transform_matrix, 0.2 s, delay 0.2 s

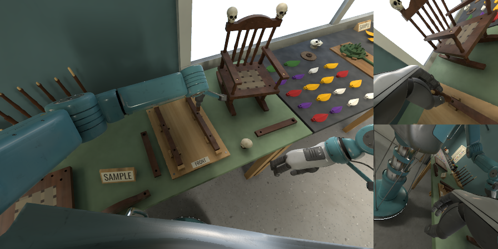R 327 -272 876, 1 1 -100, -2 100 1, 35, tips 15 22 125, 24 72 126, 7 71 126. L 571 13 884, 0 -1 -100, -100 0 0, 10, tips 15 -34 125, 24 -57 126, 6 -60 125. Base. Camera 122 8 1399, 55 6 -84, 12 -99 0
right matrix: -1.000 -0.019 0.010 0.327 -0.019 1.000 0.013 -0.272 -0.010 0.012 -1.000 0.876; gripper: 0.035; thumb: 0.015 0.022 0.125; index: 0.024 0.072 0.126; middle: 0.007 0.071 0.126
left matrix: -0.002 -1.000 0.002 0.571 -1.000 0.002 -0.005 0.013 0.005 -0.002 -1.000 0.884; gripper: 0.010; thumb: 0.015 -0.034 0.125; index: 0.024 -0.057 0.126; middle: 0.006 -0.060 0.125
base: 0.000 0.000 0.000

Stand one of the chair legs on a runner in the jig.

right thumb: 0.016 0.022 0.125; middle: 0.007 0.072 0.126
left matrix: -0.002 -1.000 -0.004 0.572 -1.000 0.002 0.007 0.012 -0.007 0.004 -1.000 0.876; gripper: 0.000; thumb: 0.016 -0.036 0.124; index: 0.024 -0.056 0.125
